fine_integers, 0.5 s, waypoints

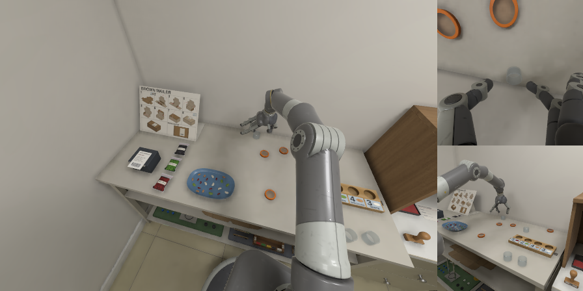R 801 326 95, 26 13 -96, -45 89 0, 69, tips 0 -48 176, 30 120 161, 0 45 178, -30 120 161. Base. Camera 10 195 764, 60 33 -73, 48 -88 0
80133,32649,9526,-6653,27721,973,6925,0,-4792,17598,3034,12009,16109,0,4463,17839,-3034,12007,16111,0,0,0

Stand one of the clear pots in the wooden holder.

82096,35126,4156,-7052,27282,1165,7005,0,-4776,17606,3034,12566,15662,0,4564,17843,-3034,12564,15664,-5,0,6
